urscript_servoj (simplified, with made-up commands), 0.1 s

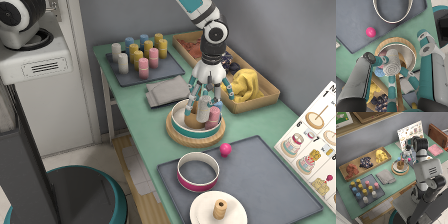R joints 30 40 96 0 43 -125, 549 -282 973, 0 0 -100, -9 100 0, 37, tips 0 -26 146, 89 -29 145, 16 22 146, -16 22 146, -89 -29 146. Torso joints 783. Base. Camera 91 -933 1574, 34 69 -65, 91 -42 3
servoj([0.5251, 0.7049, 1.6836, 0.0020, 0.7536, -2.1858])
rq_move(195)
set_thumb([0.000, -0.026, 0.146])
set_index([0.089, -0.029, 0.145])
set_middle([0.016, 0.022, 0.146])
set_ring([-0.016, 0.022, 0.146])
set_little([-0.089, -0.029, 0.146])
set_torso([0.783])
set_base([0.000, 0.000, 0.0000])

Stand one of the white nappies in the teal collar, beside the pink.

servoj([0.5245, 0.7727, 1.6760, 0.0023, 0.6903, -2.1854])
rq_move(219)
set_thumb([0.000, -0.022, 0.144])
set_index([0.089, -0.029, 0.146])
set_middle([0.013, 0.018, 0.145])
set_ring([-0.014, 0.018, 0.145])
